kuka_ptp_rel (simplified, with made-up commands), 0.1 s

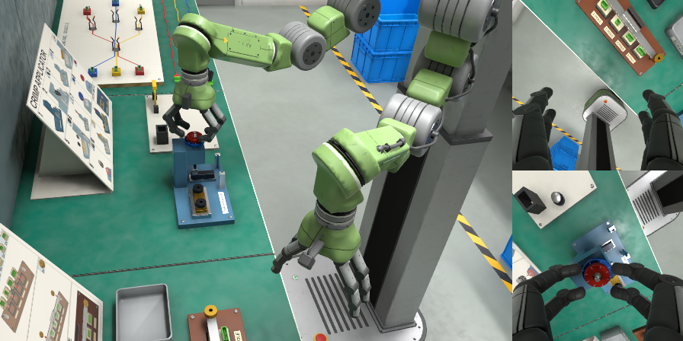R joints -19 0 54 59 121 147 -7, 510 -47 954, 0 0 -100, -84 55 0, 38, tips 18 -28 132, 18 25 131, -18 25 131, -18 -25 131. L joints 41 -20 83 50 117 151 -153, 387 461 997, -1 0 -100, 65 -76 0, 126, tips 18 74 147, 18 -74 147, -18 -74 147, -18 74 147. Torso joints 775. Base. Camera 682 970 1681, -24 -74 -62, -96 26 7

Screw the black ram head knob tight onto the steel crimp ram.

R: PTP_REL {A1 -0.03, A2 -0.24, A3 1.35, A4 -0.64, A5 -0.99, A6 1.19, A7 -0.96}
R: GRIP(33.9)
